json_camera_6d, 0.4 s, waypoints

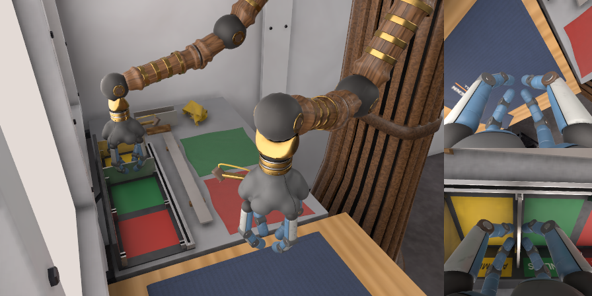R -310 58 1273, 3 85 53, -39 50 -78, 29, tips 0 -24 178, 25 0 179, 0 25 179, -25 0 179. L 101 185 790, 2 84 54, -48 -47 74, 28, tips 0 24 179, 23 0 179, 0 -23 178, -23 0 178. Base. Camera 794, -2 -84 -54
{"right": {"position": [-0.310, 0.058, 1.273], "rotation": [0.922, 0.184, -0.342, -0.387, 0.497, -0.776], "gripper": 0.029, "thumb": [0.000, -0.024, 0.178], "index": [0.025, 0.000, 0.179], "middle": [0.000, 0.025, 0.179], "ring": [-0.025, 0.000, 0.179]}, "left": {"position": [0.101, 0.185, 0.790], "rotation": [-0.879, 0.275, -0.391, -0.477, -0.466, 0.745], "gripper": 0.028, "thumb": [0.000, 0.024, 0.179], "index": [0.023, 0.000, 0.179], "middle": [0.000, -0.023, 0.178], "ring": [-0.023, 0.000, 0.178]}, "base": [0.000, 0.000, 0.000]}

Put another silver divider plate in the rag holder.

{"right": {"position": [-0.310, 0.039, 1.263], "rotation": [0.922, 0.184, -0.342, -0.387, 0.497, -0.776], "gripper": 0.028, "thumb": [0.000, -0.024, 0.178], "index": [0.024, 0.000, 0.179], "middle": [0.000, 0.024, 0.179], "ring": [-0.024, 0.000, 0.179]}, "left": {"position": [0.101, 0.185, 0.790], "rotation": [-0.878, 0.274, -0.392, -0.477, -0.466, 0.745], "gripper": 0.028, "thumb": [0.000, 0.025, 0.178], "index": [0.023, 0.000, 0.179], "middle": [0.000, -0.023, 0.179], "ring": [-0.023, 0.000, 0.179]}, "base": [0.000, 0.000, 0.000]}
